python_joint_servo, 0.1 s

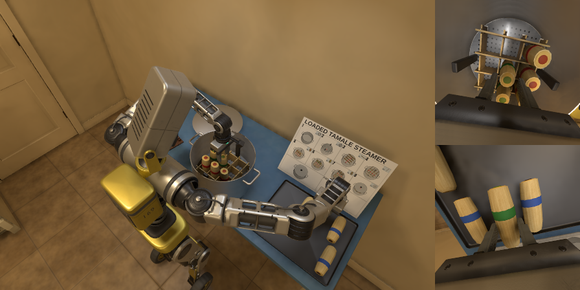R joints 98 63 -123 63 -74 69 -5, 469 -518 71, 0 1 -100, 0 100 1, 41. L joints 109 5 -105 100 106 -73 -1, 354 -50 177, 1 -1 -100, -100 3 -1, 43. Torso joints 473. Base. Camera -181 -513 1109, 47 43 -77, 66 -75 -2
right.servo_j([1.712, 1.102, -2.146, 1.095, -1.284, 1.206, -0.079])
right.gripper.move(0.041)
left.servo_j([1.904, 0.093, -1.838, 1.750, 1.858, -1.282, -0.024])
left.gripper.move(0.043)
torso.move(0.473)
base.move(0.000, 0.000, 0.000)

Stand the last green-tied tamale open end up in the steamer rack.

right.servo_j([1.825, 1.171, -2.123, 1.233, -1.280, 1.306, 0.127])
right.gripper.move(0.038)
left.servo_j([1.916, 0.161, -1.746, 1.773, 1.880, -1.295, -0.215])
